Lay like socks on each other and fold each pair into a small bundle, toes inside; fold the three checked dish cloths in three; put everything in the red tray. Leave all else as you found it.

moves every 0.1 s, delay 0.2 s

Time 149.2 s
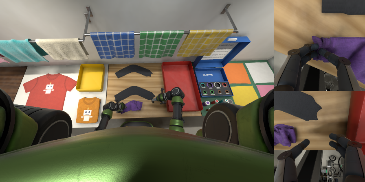C569 R546729314486599500599514499052t500465645i512534646m488534646e552653233 L466751301496600499590504543000t500506641i512491644m488491644e442650221 E500569

hold
hold
Lt500490496
hold
L500502499
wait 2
L501493500500501499500m500510496
L501487500501501497500
L502480501501501497500t500490495i500510496
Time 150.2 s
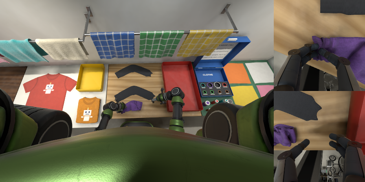C569 R546729314486599500599514499052t500465645i512534646m488534646e552653233 L466750301496600499590504543000t500506642i512491644m488491644e442650221 E500569

L502479501501501497500
L505480502501503498500
L507483502500504499500
L509485503500505499500
L510486504500505500500
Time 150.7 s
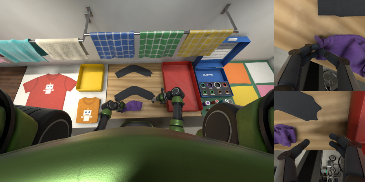C569 R546729314486599500599514499052t500465645i512534646m488534646e552653233 L467743302500600500591500542000t500506642i512492644m488492644e442649218 E500569

L510486504500505500500
L510486504500505500500
L510486504500505500500
L510487504500505500500
L512489504500506500500
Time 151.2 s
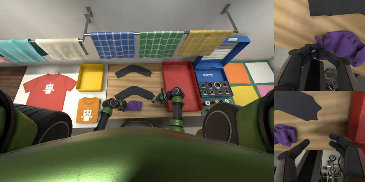C569 R546729314486599500599514499052t500465645i512534646m488534646e552653233 L471737303500600500594500535000t500506642i512492644m488492644e440649219 E500569

L514491505500507499500
L516492506500507499500
L516492506500507499500
L516492505499507500500
L516492505500507500500
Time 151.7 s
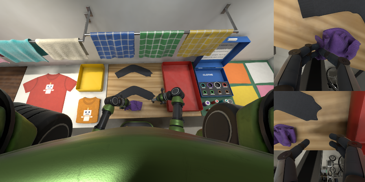C569 R546729314486599500599514499052t500465645i512534646m488534646e552653233 L477732306501600500597499526000t500506642i512492644m488492644e439650222 E500569

L516492506500507500500
L516494505500507500500
L516497505500507500500
L516500504500506500500
L515503503500506500500
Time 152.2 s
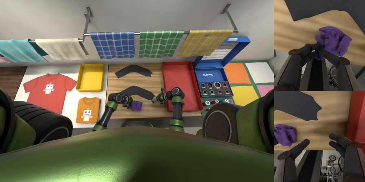C569 R546729314486599500599514499052t500465645i512534646m488534646e552653233 L484729308500600500599500516000t500506642i512492644m488492644e438651227 E500569

L516504503500506500500
L516505503500506499500
L515504503500506499500
L510503503
L505501501
